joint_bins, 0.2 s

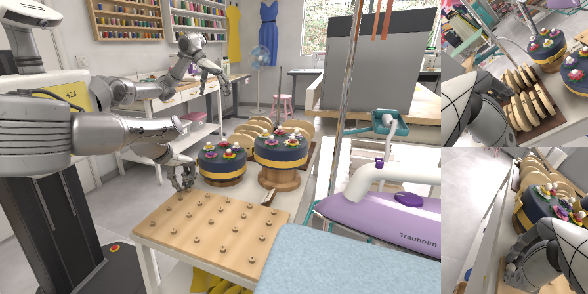R joints 90 31 -90 110 -117 42 -137, 436 121 28, 0 0 -100, 38 93 0, 13, tips 16 36 134, 26 65 136, 6 66 135, -11 44 71. L joints -10 78 50 114 -94 96 -168, 402 502 270, 0 0 -100, -100 0 0, 104, tips 9 10 133, 25 -112 135, 6 -113 135, -11 -113 131. Torso joints 581. Base. Camera 831 -468 452, -36 85 -38, 93 37 -5

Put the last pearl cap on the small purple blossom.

128 128 128 128 128 128 128 14 128 130 128 128 125 128 128 126 128 128 128 128 128 128 128 128 128 128 128 255 128 128 128 128 128 128 128 128 128 128 128 128 128 128 128 128
